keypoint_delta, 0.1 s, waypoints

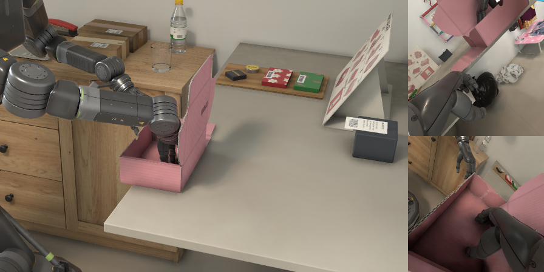R -58 823 1420, 1 100 -1, 24 0 97, 69, tips 15 8 125, 21 93 126, 4 92 125, -12 95 122, -27 95 107. L -148 886 1737, 21 97 -15, -79 26 55, 52, tips 15 -15 124, 21 -81 125, 4 -83 125, -12 -83 122, -27 -85 109. Base. Camera 1680, 2 46 89, 100 -4 0

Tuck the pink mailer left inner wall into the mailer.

R497515496495499493499500507t500493500i500500500m500501500r500500500l500500500 L531500490494501502502499498t500504500i500499500m500501500r500500500l500500500 B500500500
